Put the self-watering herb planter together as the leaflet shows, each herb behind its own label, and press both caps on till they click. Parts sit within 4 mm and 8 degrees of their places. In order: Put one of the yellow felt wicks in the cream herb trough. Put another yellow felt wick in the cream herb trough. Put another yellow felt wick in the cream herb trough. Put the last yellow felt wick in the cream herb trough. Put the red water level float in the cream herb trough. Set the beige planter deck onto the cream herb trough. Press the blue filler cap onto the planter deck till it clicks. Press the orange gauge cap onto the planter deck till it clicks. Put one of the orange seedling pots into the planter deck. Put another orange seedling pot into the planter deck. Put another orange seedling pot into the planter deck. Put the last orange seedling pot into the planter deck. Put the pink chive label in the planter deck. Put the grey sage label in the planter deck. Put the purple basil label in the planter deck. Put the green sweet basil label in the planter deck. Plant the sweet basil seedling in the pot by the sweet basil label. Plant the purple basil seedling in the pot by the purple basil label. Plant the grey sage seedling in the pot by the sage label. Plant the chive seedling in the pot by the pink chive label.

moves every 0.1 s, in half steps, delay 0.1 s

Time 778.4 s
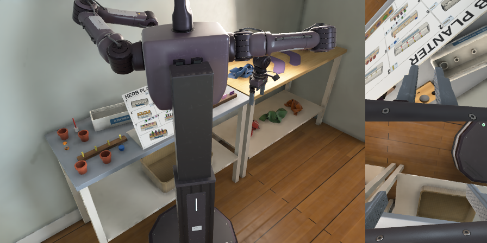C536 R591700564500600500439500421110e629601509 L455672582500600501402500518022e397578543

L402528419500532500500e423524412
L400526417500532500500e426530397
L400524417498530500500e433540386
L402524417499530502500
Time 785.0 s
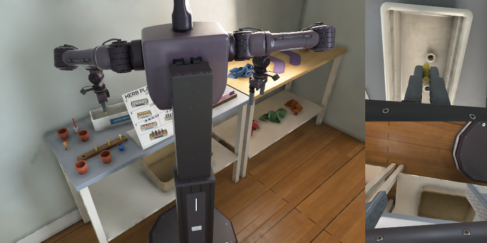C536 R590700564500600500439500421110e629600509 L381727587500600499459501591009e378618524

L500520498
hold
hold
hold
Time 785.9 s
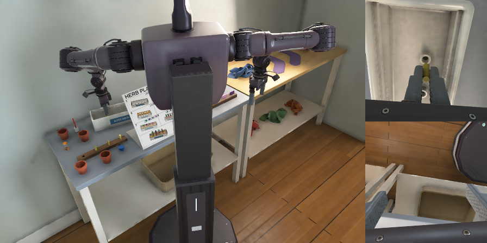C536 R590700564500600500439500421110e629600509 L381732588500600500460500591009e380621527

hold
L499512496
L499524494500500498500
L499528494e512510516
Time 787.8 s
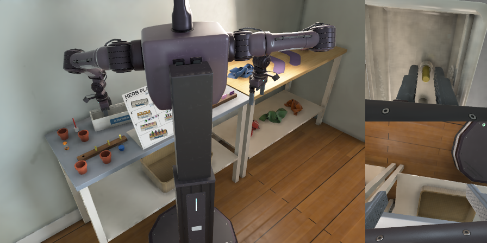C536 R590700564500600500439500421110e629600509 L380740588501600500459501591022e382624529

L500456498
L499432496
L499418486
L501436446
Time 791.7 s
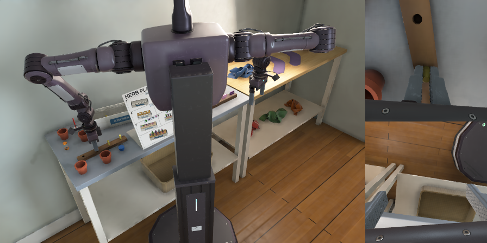C536 R590700564500600500439500421110e629601509 L381741520500600500459500591009e369608481

L500482500
L501462504
L506452525
L513452552
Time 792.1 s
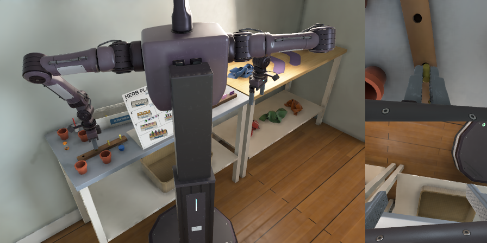C536 R590700564500600500439500421110e629601509 L381738520500600500459500591009e369606478

L518458582
L523466603
L523468612e494520578
L523468612e498512587
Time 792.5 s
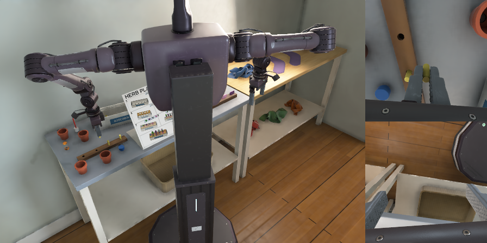C536 R590700564500600500439500421110e629601509 L385728537500600500459500591009e368608484

L525468611e506512591
L524468609
L526472609
L525482611
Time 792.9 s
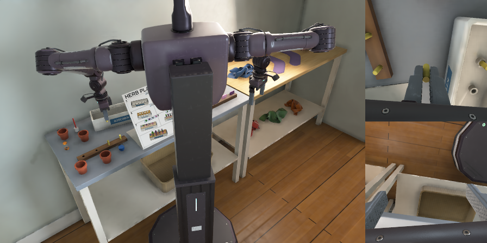C536 R590700564500600500439500421110e629601509 L390721562500600500459500591009e369611503

L523504612
L521526604
L518542582
L514548558502502500500e547528567
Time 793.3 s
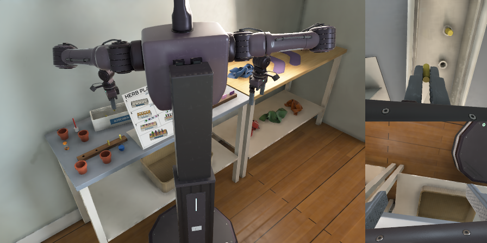C536 R590700564500600500439500421110e630601509 L396722587500600499459501591009e378616525

L507546529e535522543
L500536508
L497520497
hold
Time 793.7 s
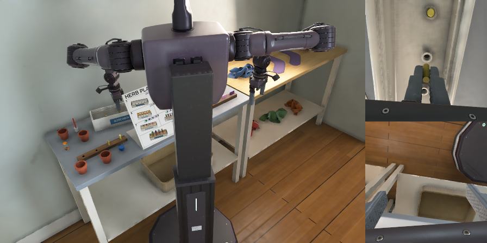C536 R591700564500600500439500421110e630600509 L398731595500600500460501592009e385621534

hold
L500500498
L500502498
L497512497
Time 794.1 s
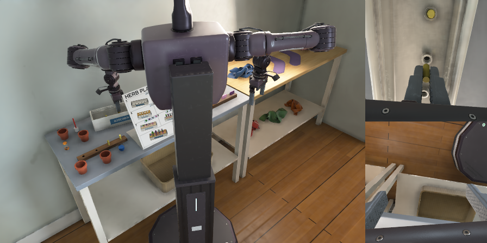C536 R590700564500600500439500421110e630600509 L398732595500600500460500592009e385621534

L495522495
L495526495
L498524499
L500520498
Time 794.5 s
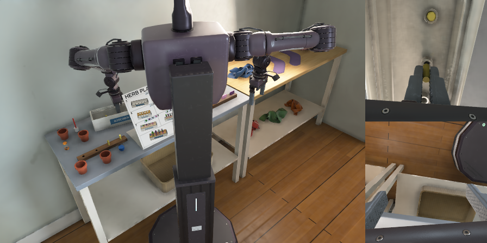C536 R590700564500600500439500421110e630600509 L397736595500600500460500592009e386623535

L500514498
L500508498
hold
hold
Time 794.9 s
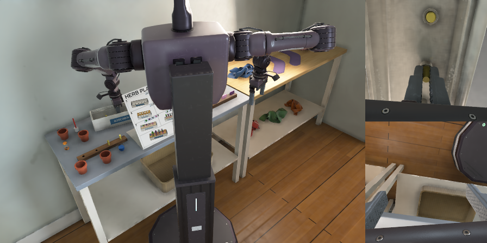C536 R590700564500600500439500421110e630600509 L397740595500600500460500592009e388626536

L500498498500500500513
hold
hold
hold
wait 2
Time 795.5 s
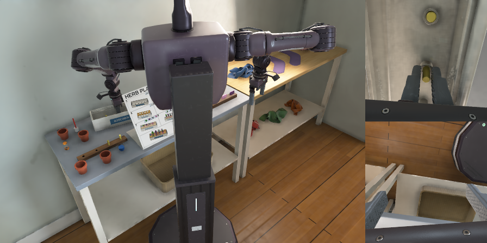C536 R590700564500600500439500421110e630600509 L397740595500600500460500592021e388626536

hold
hold
L500480498
L500458498
L500436498
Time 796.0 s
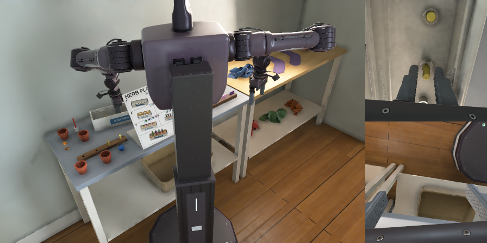C536 R590700564500600500439500421110e630600509 L397737595500600500460500592022e387625536

L500424490
L499434463
L498458433
L497482412e463480439
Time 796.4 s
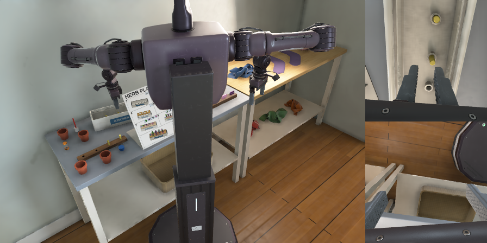C536 R591700564500600500439500421110e629600509 L397723590500600500460500592022e381618529

L497498404e465482432
L498506400
L498510400
L499512402
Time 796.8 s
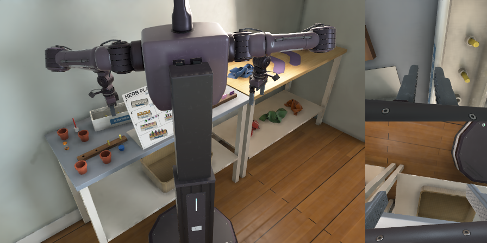C536 R590700564500600500439500421110e629601509 L396723569500600500460500592022e372614513

L499514402
L497514402
L497514402
L498514408
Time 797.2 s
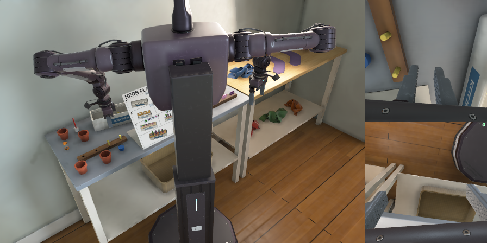C536 R590700564500600500439500421110e629601509 L396726548500600500460500592022e369612497

L501512418
L499514438
L498514459
L499510480500498500500
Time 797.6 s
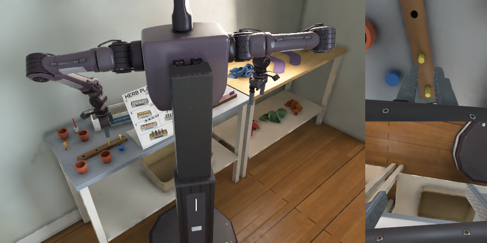C536 R590700563500600500439500421110e630601509 L395729532500600500460500592022e368609485

hold
hold
hold
L501516498
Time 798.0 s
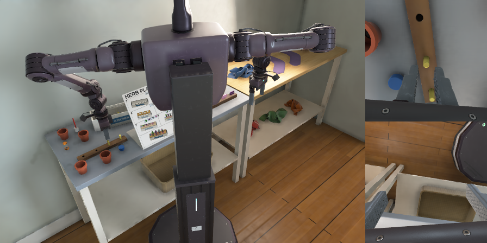C536 R590700564500600500439500421110e630601509 L395730531500600500459500591022e368608484

L501534498
L500540498
L500538500
L500528498
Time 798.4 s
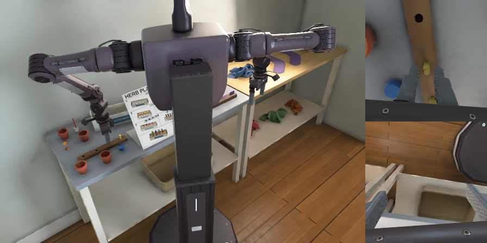C536 R590700564500600500439500421110e630601509 L395737531500600500459500591022e368611488

L500516498
L501506498
hold
hold
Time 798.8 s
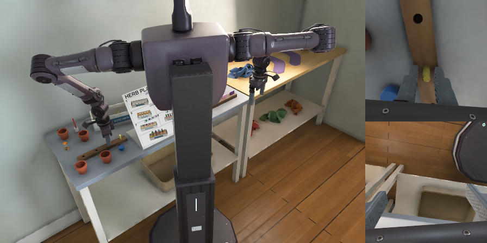C536 R590700564500600500439500421110e629601509 L395741530500600500459500591022e368613490

hold
L500500500500500500485
hold
hold
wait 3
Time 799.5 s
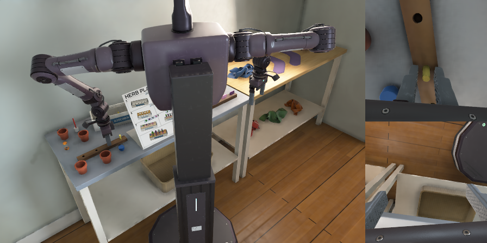C536 R590700564500600500439500421110e630601509 L395741531500600500459500591022e368613491

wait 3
L500500498500500500497
hold
hold
L500482498
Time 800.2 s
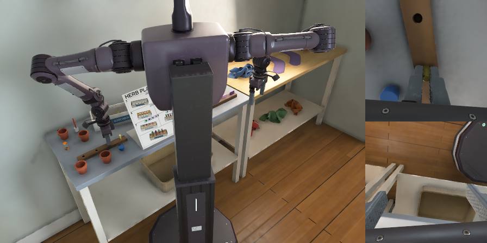C536 R590700564500600500439500421110e630601509 L395741531500600500459500591009e368613491

L499462504
L498452525
L496450550
L495454580e499500539
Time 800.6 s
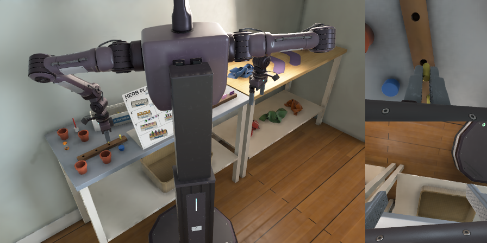C536 R590700564500600500439500421110e629601509 L395734533500600500459500591009e368611488

L496462602e501504565
L503464613
L516464609
L530462606
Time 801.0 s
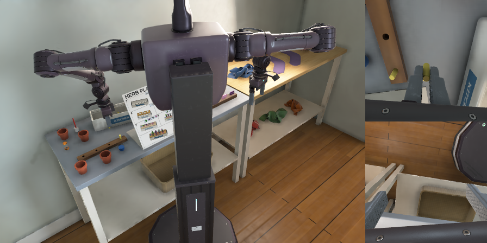C536 R590700564500600500439500421110e630601509 L395725554500600500459500591009e369612500

L539466602
L545478602
L548492606
L547512602e558516603
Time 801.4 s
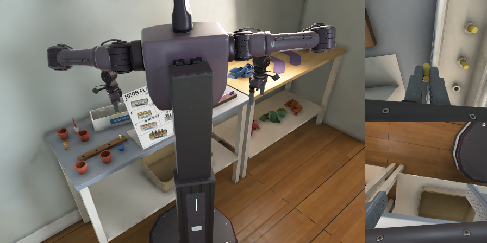C536 R590700564500600500439500421110e630601509 L403718578500600500459500591009e375614519

L543530594
L535542576
L525548554
L513544528
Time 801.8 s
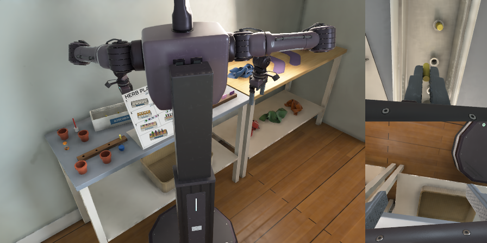C536 R591700564500600500439500421110e629601509 L412724599500600499459501591009e388619539

L502536508
L498520499
hold
hold
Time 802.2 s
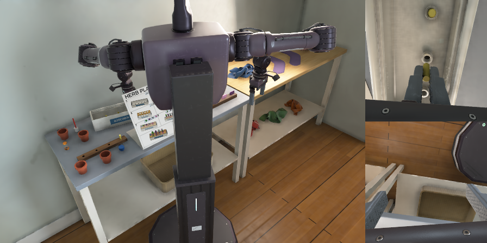C536 R591700564500600500439500421110e630601509 L414732603500600499459501591009e394624543

hold
L495512497
L493524496501500498500
L495526497
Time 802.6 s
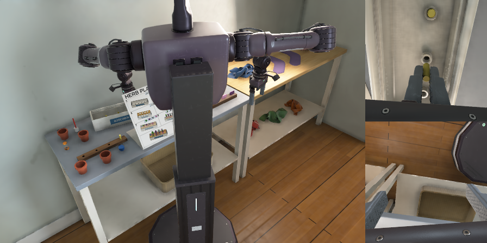C536 R591700564500600500439500421110e629601509 L414733603500600500459500591009e394624543

L498522499
L501520498
L501520496
hold
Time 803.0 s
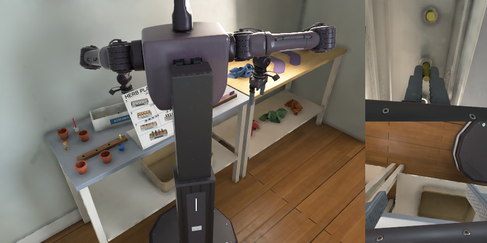C536 R591700564500600500439500421110e629601509 L413737603501600500459500591009e395626543

hold
hold
L498498499500500500500
hold
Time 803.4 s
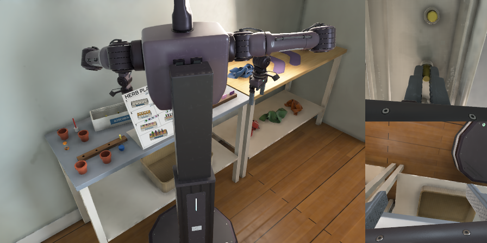C536 R590700564500600500439500421110e630601509 L413740603501600500459500591009e396628543

hold
L500500498500500500513
L500498498
hold
hold
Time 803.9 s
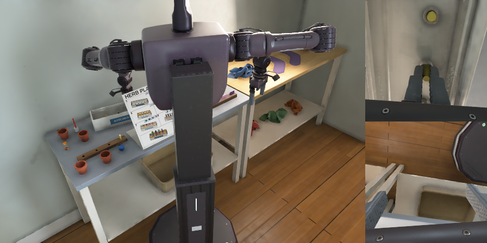C536 R591700564500600500439500421110e629601509 L413740603501600500459501591009e396628544

hold
hold
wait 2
L500478498
L500454498
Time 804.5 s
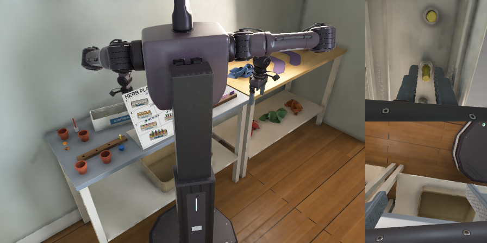C536 R591700564500600500439500421110e629601509 L413739603501600499459501591022e396628544

L497430497
L494418485e467454483
L477436448501492498500e446460454
L461468407501484496500
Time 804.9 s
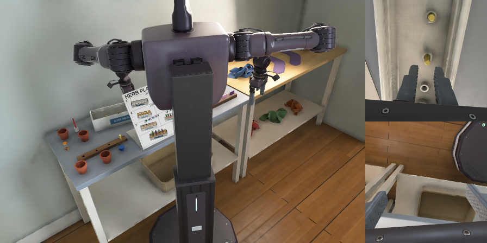C536 R591700564500600500439500421110e630601509 L413724601501600501459500591022e390620541

L451492384502478493500
L448502379504476493500
L450508380506476490500
L459512382506478490500
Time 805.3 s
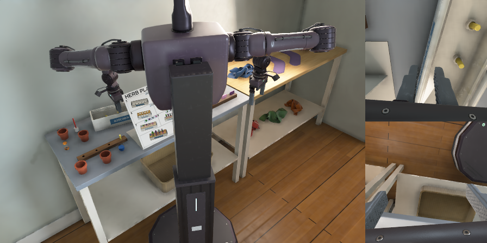C536 R590700564500600500439500421110e629601509 L402722576505600504444500583022e374616518

L484516382506476492500
L512520388504474493500
L539518406503478495500
L552516428501484498500
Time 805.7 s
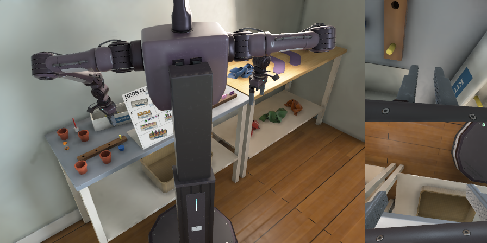C536 R590700564500600500439500421110e629601509 L400726551510599509430500571022e368612493

L547516449502490500500
L531516468500494500500
L515510484
hold
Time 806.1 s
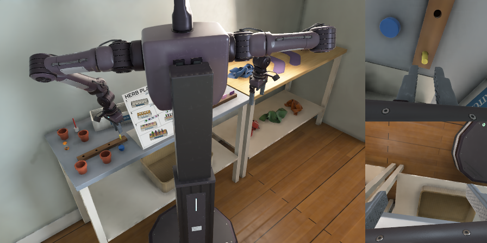C536 R590700564500600500439500421110e630601509 L409730542509599510425500566022e368611489

hold
hold
L500516498
L500534500
L500542498
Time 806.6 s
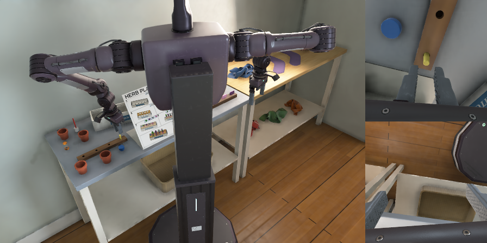C536 R590700564500600500439500421110e630601509 L409731541509599510425500566022e368612490

L500540500e503516528
L500528498e503512520
L500514500e501506512
L501506496
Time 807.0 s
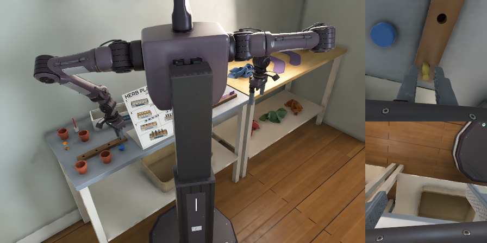C536 R590700564500600500439500421110e630601509 L409740542509599510425500566022e369616495

hold
hold
L500500498
hold
hold
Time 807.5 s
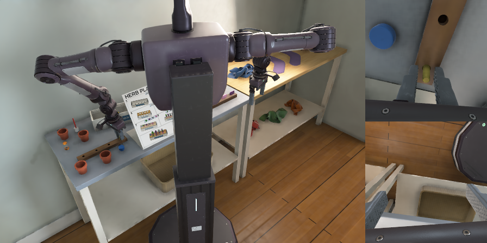C536 R590700564500600500439500421110e629601509 L409741542509599510425500566022e369616495

L500500498502500500485
hold
L500500498500500500500
hold
hold
